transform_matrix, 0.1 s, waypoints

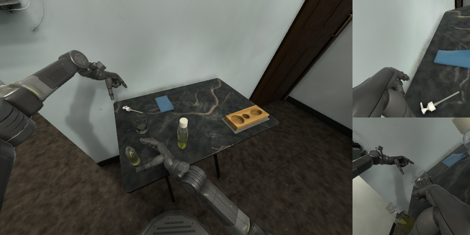R 390 123 69, 1 99 -12, 99 1 11, 96, tips 15 -12 123, 21 106 124, 4 106 125, -13 107 122, -28 104 102. L 729 282 136, -6 -17 -98, -93 36 0, 72, tips 15 12 123, 15 -106 124, 6 -44 75, -10 -40 66, -22 -39 60. Base. Head -3 37. Camera 166 -3 509, 69 -4 -72, -5 -100 1
right matrix: -0.107 0.994 0.007 0.390 0.123 0.007 0.992 0.123 0.987 0.107 -0.123 0.069; gripper: 0.096; thumb: 0.015 -0.012 0.123; index: 0.021 0.106 0.124; middle: 0.004 0.106 0.125; ring: -0.013 0.107 0.122; little: -0.028 0.104 0.102
left matrix: -0.353 -0.933 -0.064 0.729 -0.918 0.359 -0.167 0.282 0.179 0.000 -0.984 0.136; gripper: 0.072; thumb: 0.015 0.012 0.123; index: 0.015 -0.106 0.124; middle: 0.006 -0.044 0.075; ring: -0.010 -0.040 0.066; little: -0.022 -0.039 0.060
base: 0.000 0.000 0.000
head: -0.047 0.637

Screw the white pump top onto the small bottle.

right matrix: -0.107 0.994 0.007 0.390 0.123 0.007 0.992 0.128 0.987 0.107 -0.123 0.068; thumb: 0.015 -0.008 0.124; index: 0.021 0.105 0.124; middle: 0.004 0.105 0.125; ring: -0.013 0.105 0.122; little: -0.028 0.104 0.103
left matrix: -0.354 -0.933 -0.064 0.729 -0.918 0.359 -0.167 0.281 0.179 0.000 -0.984 0.137; thumb: 0.015 0.008 0.123; index: 0.015 -0.104 0.124; middle: 0.006 -0.043 0.075; ring: -0.010 -0.041 0.066; little: -0.021 -0.039 0.058
